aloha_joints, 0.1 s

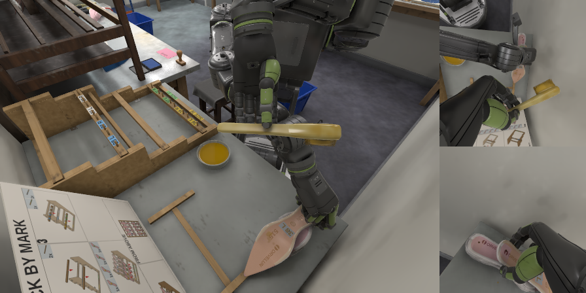R joints 85 -14 -82 34 85 -53 -9, 607 176 878, 1 1 -100, 57 82 2, 44, tips 17 16 125, 22 75 125, 5 75 126, -10 40 66, -21 39 60. L joints 116 -6 -88 44 -104 99 53, 641 32 1160, 90 25 -35, 39 -9 92, 4, tips 13 -38 123, 21 -55 127, 5 -58 125, -12 -58 120, -28 -65 110. Torso joints 336. Base. Camera 901 40 1387, -63 -21 -75, -31 95 -1
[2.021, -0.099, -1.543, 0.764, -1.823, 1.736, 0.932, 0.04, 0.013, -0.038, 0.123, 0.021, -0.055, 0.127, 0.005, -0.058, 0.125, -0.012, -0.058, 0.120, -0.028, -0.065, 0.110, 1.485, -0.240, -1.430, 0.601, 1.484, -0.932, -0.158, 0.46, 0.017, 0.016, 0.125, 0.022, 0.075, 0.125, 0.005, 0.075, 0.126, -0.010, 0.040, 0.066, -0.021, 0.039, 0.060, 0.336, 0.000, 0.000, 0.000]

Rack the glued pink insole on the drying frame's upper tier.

[2.021, -0.099, -1.543, 0.765, -1.823, 1.736, 0.932, 0.00, 0.015, -0.049, 0.119, 0.021, -0.047, 0.124, 0.005, -0.058, 0.125, -0.012, -0.056, 0.120, -0.028, -0.065, 0.110, 1.488, -0.229, -1.463, 0.662, 1.443, -0.916, -0.095, 0.30, 0.018, 0.030, 0.123, 0.021, 0.068, 0.124, 0.005, 0.070, 0.124, -0.010, 0.040, 0.066, -0.021, 0.039, 0.060, 0.336, 0.000, 0.000, 0.000]
